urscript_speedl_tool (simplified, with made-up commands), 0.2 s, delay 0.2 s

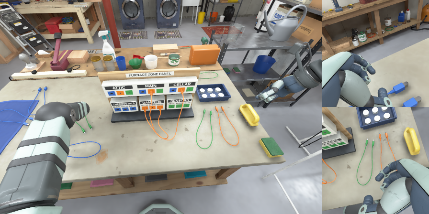R 333 333 331, -79 57 -20, 38 72 58, 20, tips 13 17 91, 14 62 92, 5 37 62, -8 34 55. L -533 599 279, -59 81 -4, -6 0 100, 19, tips 14 -17 91, 14 -62 92, 5 -36 62, -8 -34 56. Base. Head 0 49. Camera 680, 0 75 66, 100 0 0

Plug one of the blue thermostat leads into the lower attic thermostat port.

right: speedl(in_tool([0.034, 0.005, 0.019, -0.01, -0.03, 0.03]), a=5)
right: rq_move(191)
right: set_thumb([0.000, 0.000, 0.000])
right: set_index([0.000, 0.000, 0.000])
right: set_middle([0.000, 0.000, 0.000])
right: set_ring([0.000, 0.000, 0.000])
left: speedl(in_tool([0.006, 0.026, 0.032, 0.02, -0.03, 0.02]), a=5)
left: rq_move(193)
left: set_thumb([0.000, 0.000, 0.000])
left: set_index([0.000, 0.000, 0.000])
left: set_middle([0.000, 0.000, 0.000])
left: set_ring([0.000, 0.000, 0.000])
set_base([0.081, 0.079, 0.01])
set_head([0.00, 0.00])
